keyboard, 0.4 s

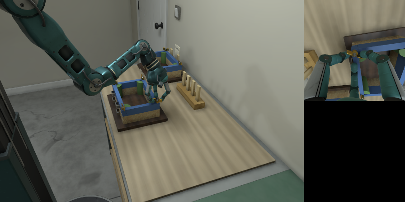R 15 578 879, 1 100 0, -94 1 35, 31, tips 0 -23 152, 22 13 153, -20 12 152. Base. Camera 709, -1 56 83, 100 2 0

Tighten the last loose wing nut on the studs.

> d3 e14 x2 index -2 -1 -1
